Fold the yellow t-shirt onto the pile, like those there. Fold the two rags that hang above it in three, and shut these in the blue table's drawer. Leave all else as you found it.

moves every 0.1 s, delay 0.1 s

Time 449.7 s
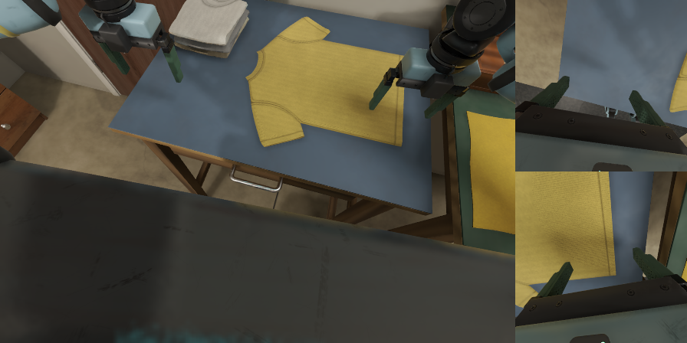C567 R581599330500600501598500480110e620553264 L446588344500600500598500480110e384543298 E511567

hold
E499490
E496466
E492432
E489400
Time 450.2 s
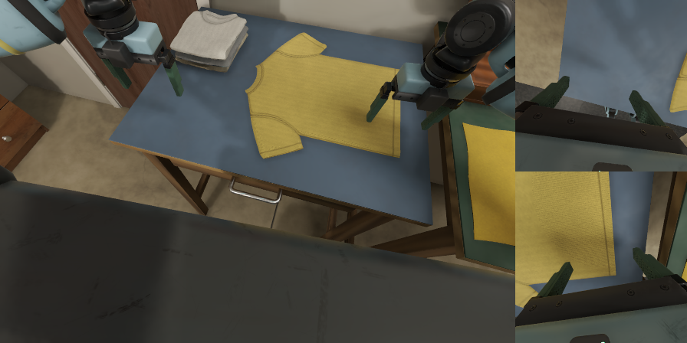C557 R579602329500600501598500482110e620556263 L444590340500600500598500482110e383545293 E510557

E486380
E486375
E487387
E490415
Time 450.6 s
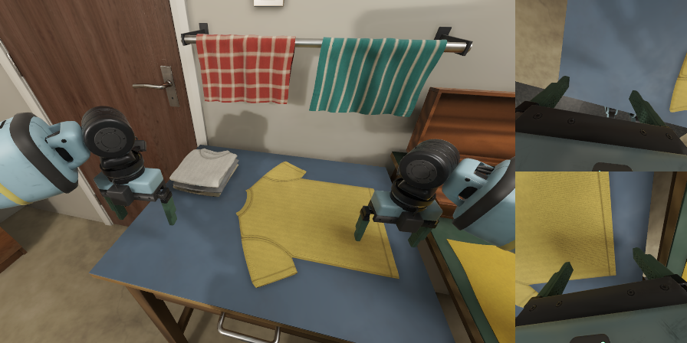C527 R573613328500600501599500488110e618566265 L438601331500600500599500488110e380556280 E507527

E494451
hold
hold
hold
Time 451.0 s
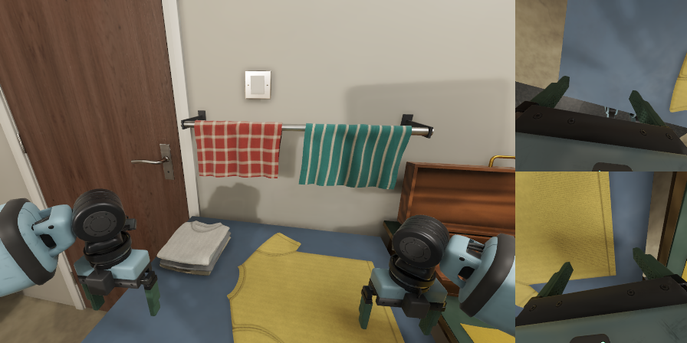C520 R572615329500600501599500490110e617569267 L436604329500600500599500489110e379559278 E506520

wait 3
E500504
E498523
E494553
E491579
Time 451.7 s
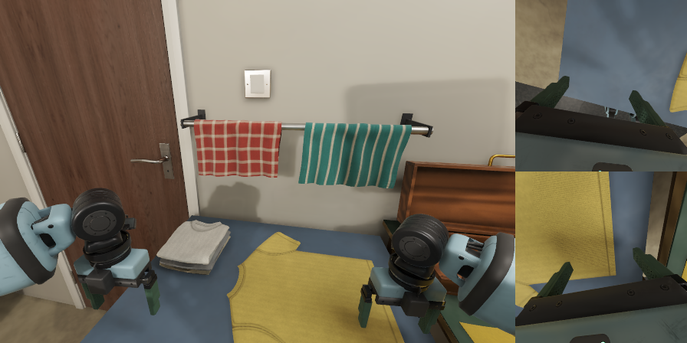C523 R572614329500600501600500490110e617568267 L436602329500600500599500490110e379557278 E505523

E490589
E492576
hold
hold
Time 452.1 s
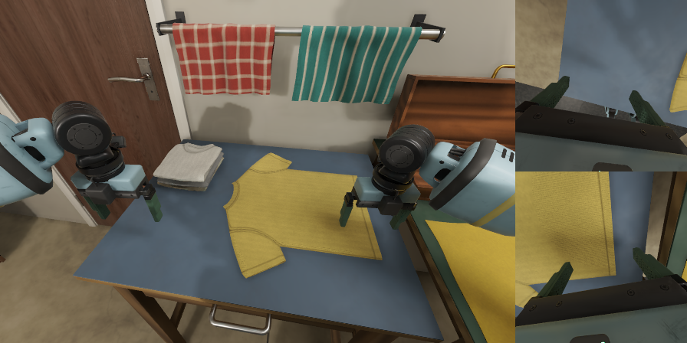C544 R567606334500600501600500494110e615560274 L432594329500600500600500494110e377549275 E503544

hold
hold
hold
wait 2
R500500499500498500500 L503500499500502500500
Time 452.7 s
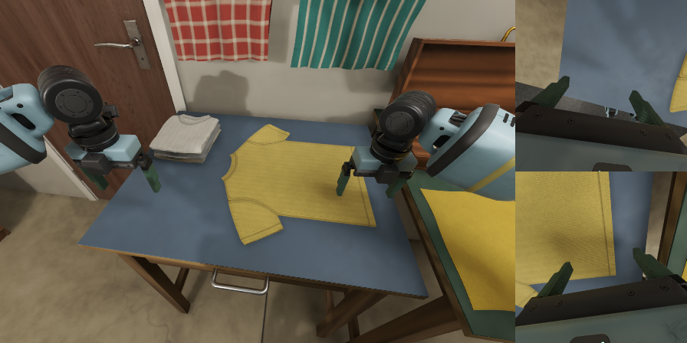C546 R567606335500600501600500495110e615559275 L432594329500600500600500494110e377549275 E503546

R500500499500495500495 L507501498500505500495
R499500498500492500500 L511501497500509500500
R499500498500490500495 L514501496500512500495
R499500497500488500500 L518501495500514500500
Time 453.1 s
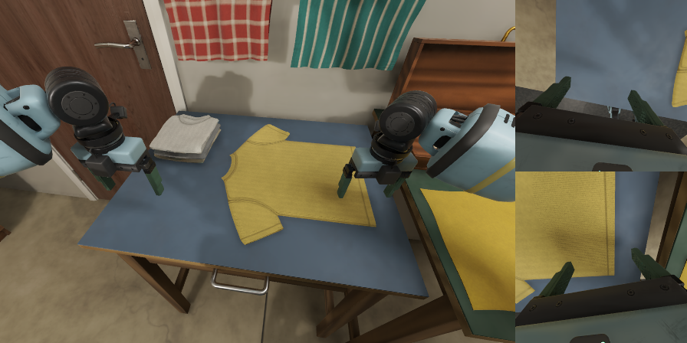C546 R567606334500600501600500508100e616559275 L437594328500600500598500479100e378549277 E503546

R499500496500486500495 L520502495500515500495
R499500496500485500500 L520502495500516500500
R499500497500486500495 L520502495500516500495
R499500497500486500500 L521502494500516500500
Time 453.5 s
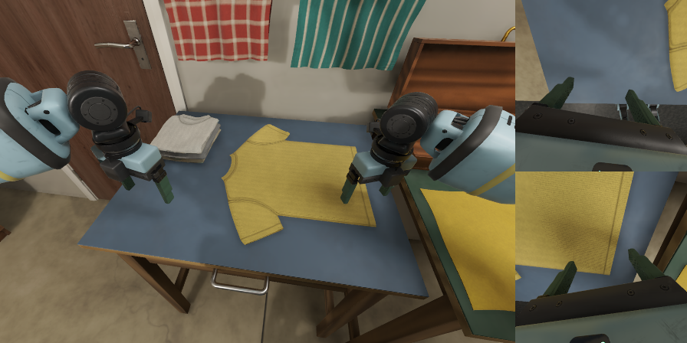C546 R566606333500600501596500527090e616559274 L445595326500600500591500458090e382550281 E503546

R499500496500485500495 L520502494500516500495
R498500496500485500500 L520502495500516500500
R498500497499486500495 L520502495500516500495e511498509
R499500497499486500500 L521502495500516500500
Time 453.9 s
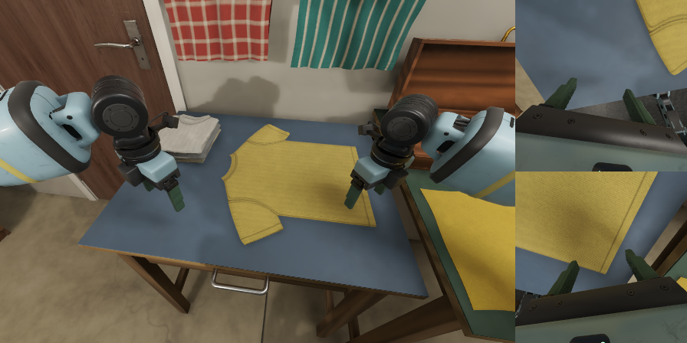C546 R566606331500600500586500550080e617559274 L455596323500600500576500435080e387551285 E503546

R499500497500486500494 L521501495500516500494
R499500496500485500500 L520502494500516500500
R499500496500485500496e502497499 L520502494500516500496
R499499496500486500500e503494499 L520502495500516500500
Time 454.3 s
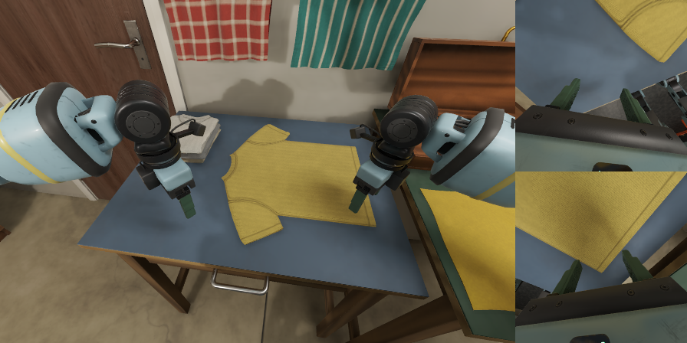C546 R565606329500600500575500567070e617559273 L463597320500600500560501420070e393551289 E503546

R499499497500486500494e502497499 L521502495500516500494
R499500497500486500500 L521502495499516500500
R499500496500485500495 L520502495499516499495
R499500496500485500500 L520502494500516499500
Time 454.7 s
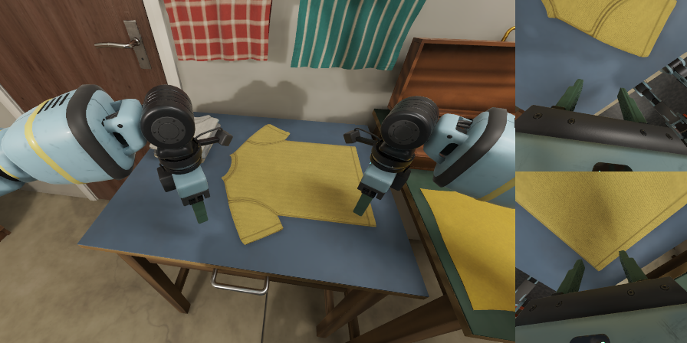C546 R565605328500600501558500582059e618558273 L472598318500600500538500408059e400552292 E503546

R499500496500486500495 L520502494500516500495
R499500496500486500500 L521501494500516500500
R499500497500486500495 L521501495500516500495
R499500497499486500500 L520502495500516500500
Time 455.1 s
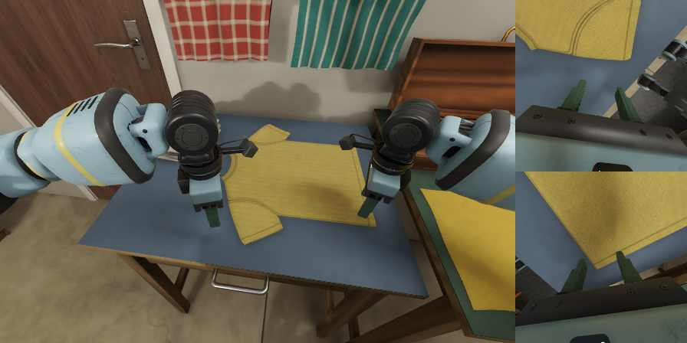C546 R564605326500600501539499592049e619558272 L481598316500600500514500401049e407553296 E503546

R499500497499486500497 L519502495500516500497
R498500497500487500500 L518502495500515500500e514497505
R499500497500489500500 L516501496500512500500
R500500497500492500500 L512501497500509499500
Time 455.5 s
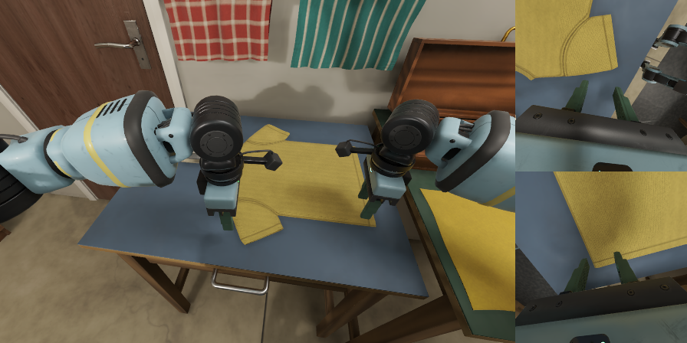C546 R564606325500600500520500598046e619558272 L489599314500600500492500400046e414552298 E503546

R500501498500494500500 L508501498500506499500
L504500499500503500500
R500500500500499500497 L501500499500501500497
hold
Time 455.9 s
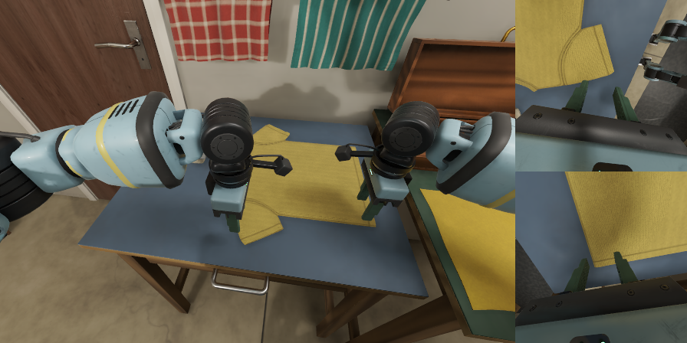C546 R564606325500600500514500599043e619558272 L491600313500600500486500401043e416553299 E503546

hold
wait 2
R499500500
R498500499 L499500499 B502500499
R498500497 L498500497 B503499499
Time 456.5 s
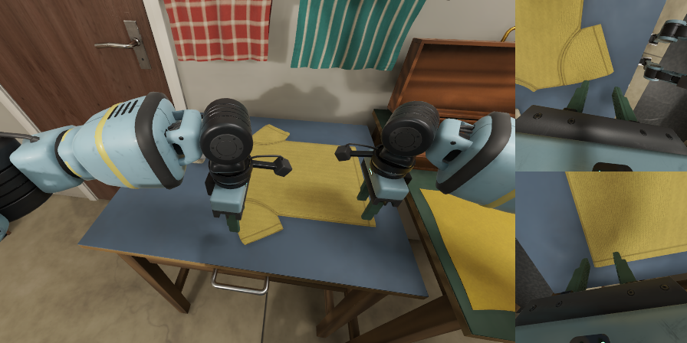C546 R563606324500600500514500599043e619558272 L491600313500600500486500401043e415553299 E503546

R497501496 L497500495 B505499498
R496500494 L496500493 B507498498
R495500493500499500500 L495500492500499500500 B508498497
R495500493 L494501491 B509498496
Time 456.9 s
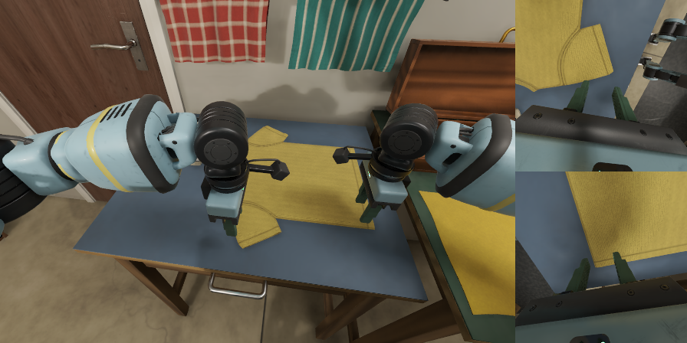C546 R562606322500600500513500599043e619558272 L489600310500600500486500401043e413553298 E503546

R494500491500499500500 L494500489500499500500 B511498495
R492500490 L493500488 B512497495
R492501490500499500500 L493500487500499500500 B513497495
R492500488e500498501 L493500485 B514497495
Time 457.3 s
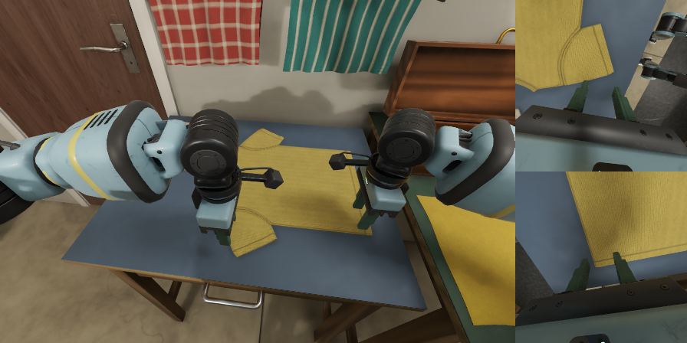C546 R558606318500600501512499599043e619559271 L486600304500600500488500401043e409554296 E503546

R491500487500499500500 L492500485500499501500 B514497495
R491500488499498500500 L491500485500498501500 B515496494
R491500487 L491499484 B515496494
R491500487500499500500 L492500484499499500500 B516496494
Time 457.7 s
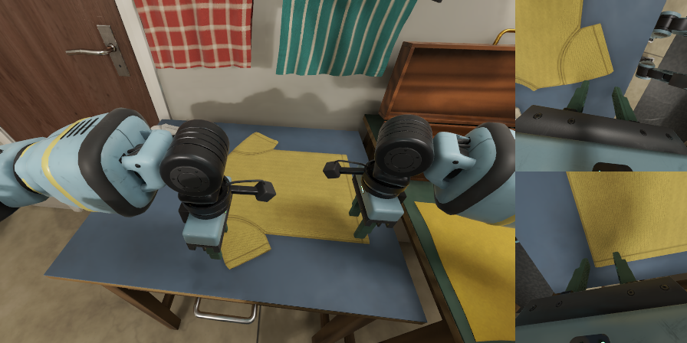C546 R554605312500600500510500600043e619558272 L482599297500600501490501401043e406554295 E503546

R490500486500499500500 L491501483 B516496494
R491500487 L491501484500499500500e491498496 B515497494
R492500487500499500500 L492500485500498500500 B515497494
R491499487500498500500 L493499484 B515497494
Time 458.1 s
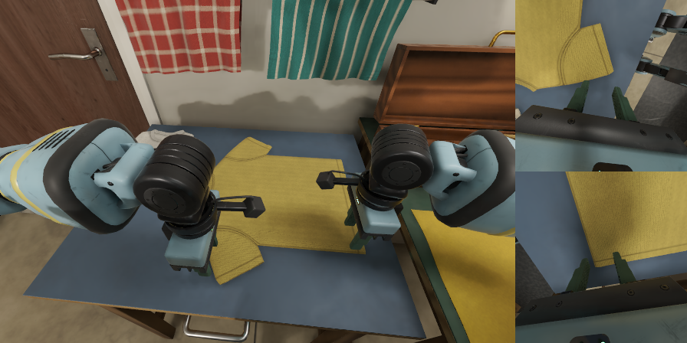C546 R550605305501600501508499600043e618559272 L478599289500600500492500400043e402554292 E503546

R492500488 L493500485 B514496495
R493500489 L493500487500499500500 B513497495
R493500490500499500500 L494500487 B512497495
R493500491 L494500488500499500500 B510497496
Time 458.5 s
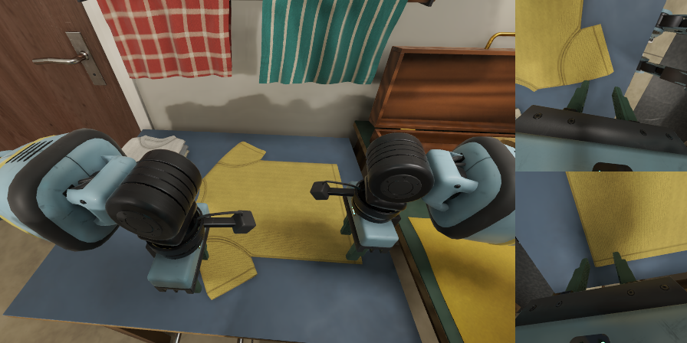C546 R546605301500600500506500600043e617560272 L475599283500600500493501400043e399554291 E503546

R495500492500499500500 L495500490 B509498497
R497500492 L497500492 B508498497
R497500494 L497500493 B507499497
R497500496 L497500495499499500500 B505499498
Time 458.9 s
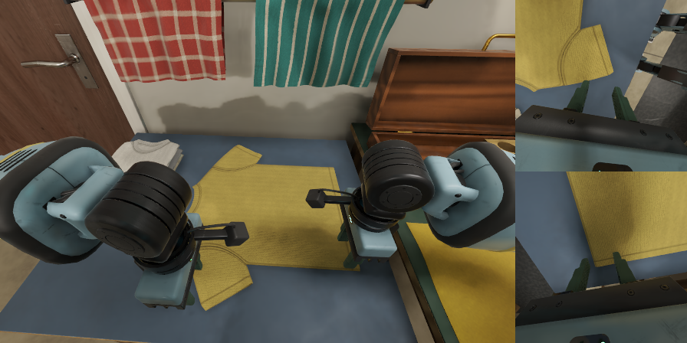C546 R545606298500600501506499600043e617560273 L474599280500600500494500400043e398554291 E503546

R498500497 L498500497 B503499499
R499500498 L499500498500500500500
hold
hold
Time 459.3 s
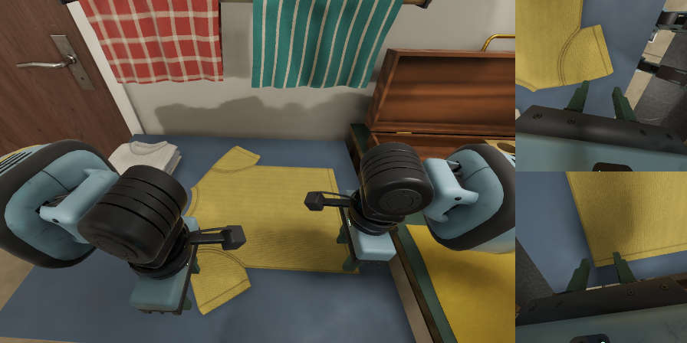C546 R544606297500600500506499600043e617561273 L473599279500600500494500400043e397555291 E503546

L500500500
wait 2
L500500500500499500500
R500502500 L502503501500496500500
R501503499500500500497 L505507501500493500500
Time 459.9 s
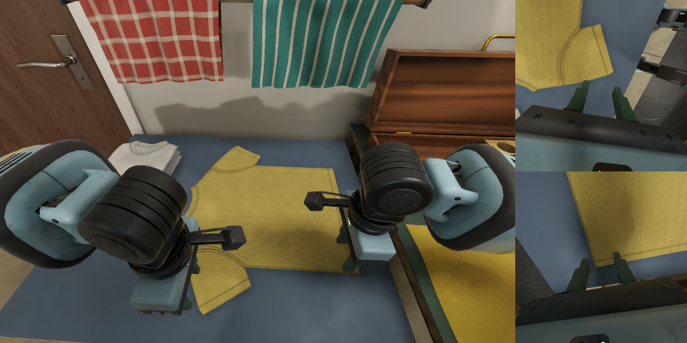C546 R544606297500600500506499600043e617561273 L473600279500600500496500400043e398555291 E503546

R502505499 L507511502500488500500
R502507499500500500496 L509513502500484500500
R501508499 L510514502500482500500
R501507499 L510514503500482500497
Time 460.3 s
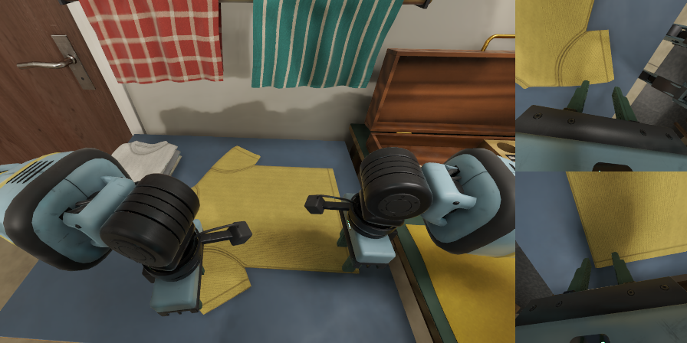C546 R545608297501600500506500600039e617562272 L477605280500600500516500401043e401559292 E503546

R502507499 L510514503500483500500
R502507499500500500497 L509514502500483500500
R501506499 L508511502500486500500
R500504499 L505508502501490500500
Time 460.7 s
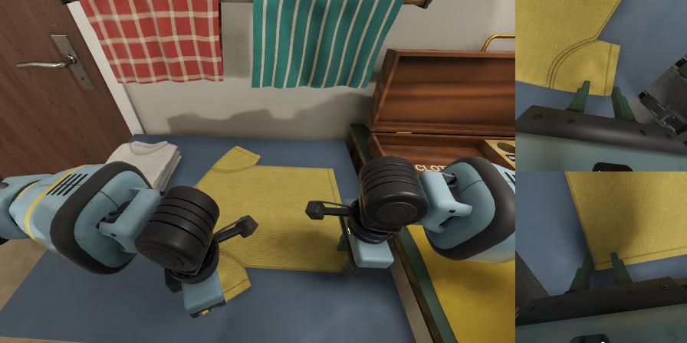C546 R546611296501600500506500600036e618564271 L481611281500600499541500409040e405564293 E503546

L503504501
L501501500500499500500
hold
hold
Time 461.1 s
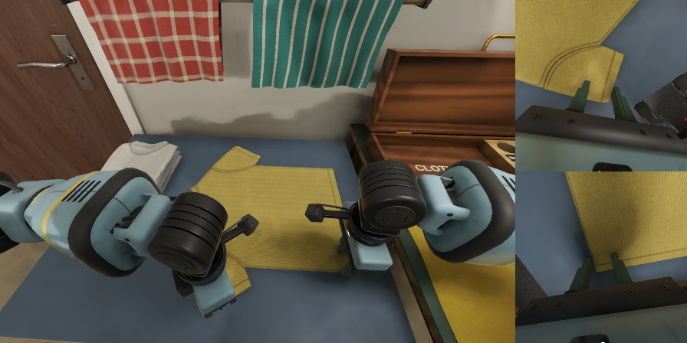C546 R546612296501600500506500600036e618564271 L482612282500600500547500412040e406565293 E503546

R501501500
R501502500 L500502500
R500503500 L500503500
R499503500 L500503500
R500503500 L500502500
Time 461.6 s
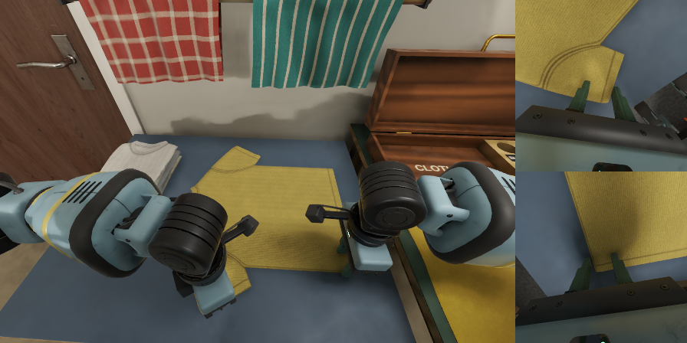C546 R546613296501600500506500600036e618564271 L482613282500600500547500412040e406565293 E503546

R500503500 L500502500
R500503500 L500503500
R500503500 L500503500
R500502500
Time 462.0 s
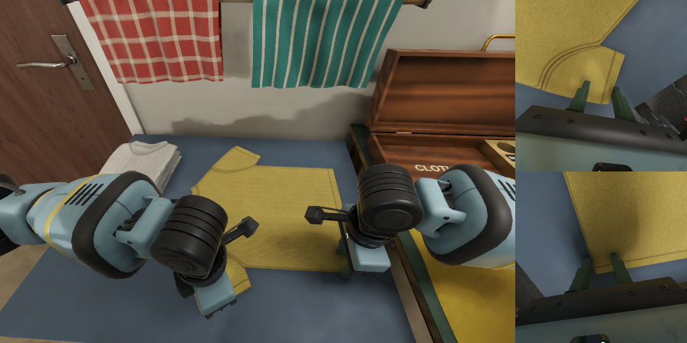C546 R546614296501600500506500600036e618565271 L482614282500600500547500412040e406566292 E503546

L500501500
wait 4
R500501500
R500502500 L500502500
R500503500
